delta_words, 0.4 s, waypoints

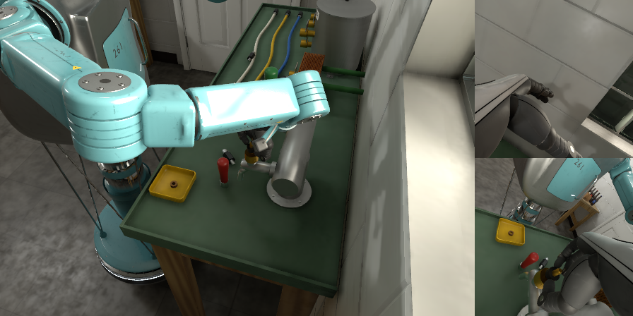R 24 503 484, 0 100 1, -58 0 82, 14, tips 17 27 107, 17 68 107, 6 44 74. L 61 153 741, 33 35 -88, -94 1 -35, 96, tips 15 12 123, 21 -106 124, 4 -106 125. Base. Camera 704, -1 74 68, 100 2 0

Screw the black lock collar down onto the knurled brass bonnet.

R left 2 tipnear 1 ccw 51 open 1t500500500i500500500m500500500 L right 0
